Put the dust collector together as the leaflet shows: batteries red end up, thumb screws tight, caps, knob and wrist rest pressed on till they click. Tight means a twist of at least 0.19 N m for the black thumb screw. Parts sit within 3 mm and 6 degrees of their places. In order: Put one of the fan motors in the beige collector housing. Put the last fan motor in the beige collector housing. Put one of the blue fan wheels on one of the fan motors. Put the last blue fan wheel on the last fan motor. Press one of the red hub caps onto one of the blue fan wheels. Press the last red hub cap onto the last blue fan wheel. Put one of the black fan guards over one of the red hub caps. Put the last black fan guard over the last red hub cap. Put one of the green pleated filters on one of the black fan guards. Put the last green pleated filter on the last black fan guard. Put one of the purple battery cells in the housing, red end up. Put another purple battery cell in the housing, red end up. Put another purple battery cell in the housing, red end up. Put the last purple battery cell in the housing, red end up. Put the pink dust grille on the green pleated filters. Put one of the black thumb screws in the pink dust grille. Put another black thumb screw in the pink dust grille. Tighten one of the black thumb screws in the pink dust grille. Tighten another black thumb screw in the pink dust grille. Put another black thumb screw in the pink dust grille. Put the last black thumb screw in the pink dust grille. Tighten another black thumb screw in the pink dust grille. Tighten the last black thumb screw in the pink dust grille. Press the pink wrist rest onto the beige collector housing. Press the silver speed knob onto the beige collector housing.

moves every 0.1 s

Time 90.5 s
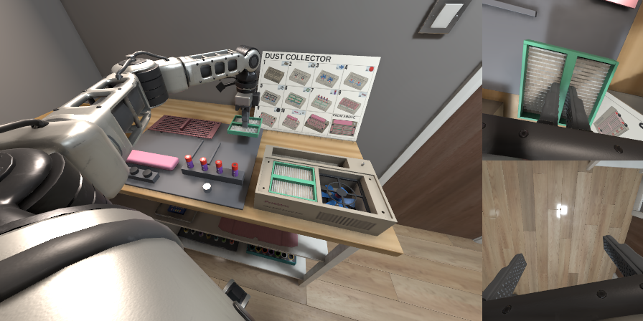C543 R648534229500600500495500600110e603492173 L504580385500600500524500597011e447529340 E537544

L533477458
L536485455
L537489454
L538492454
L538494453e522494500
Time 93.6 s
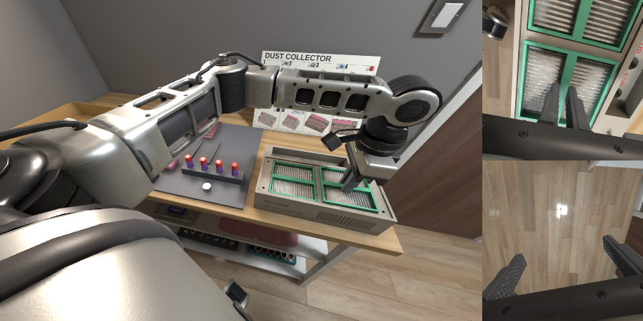C543 R648534229500600500495500600110e603492173 L562581312502600501525499597011e491527332 E537544

L501508501499500502500
L501506501
L500502500500500500500
L500501500
hold
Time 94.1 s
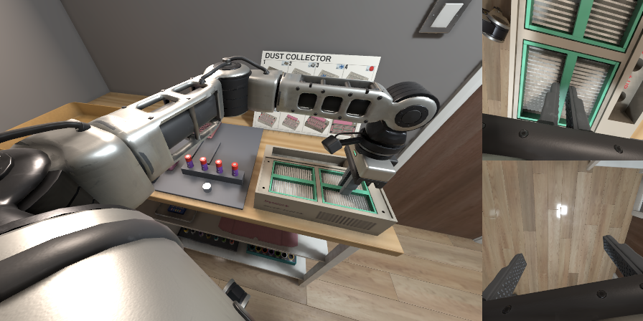C543 R648534229500600500495500600110e603492173 L562583312500600500525500597011e492528331 E537544

L500501501500500500511
hold
L500498500
L500487500
L498477500
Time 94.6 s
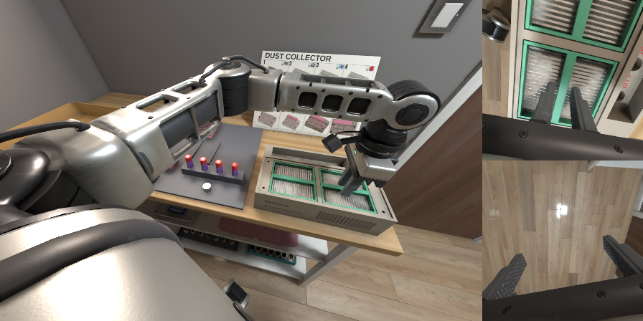C543 R648534229500600500495500600110e603492173 L562581312500600500525500597022e492528331 E537544

L490475503
L478481506500500500503e479489510
L463489511e466492515
L450495515e452497518
L443498516e443501517
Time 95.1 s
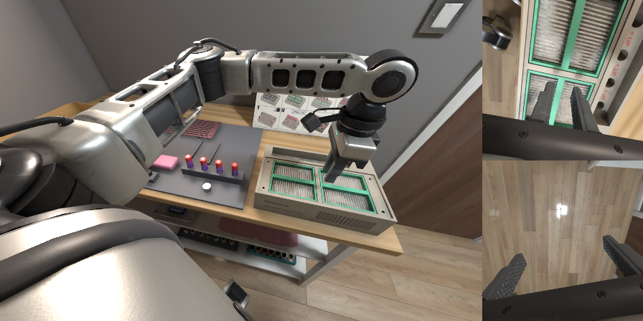C543 R648534229500600500495500600110e603492173 L547573316500600500525500597025e478523337 E537544

L441497517500499500500e442500512
L441498517
L440498517500500501504
L440499517
L441500517
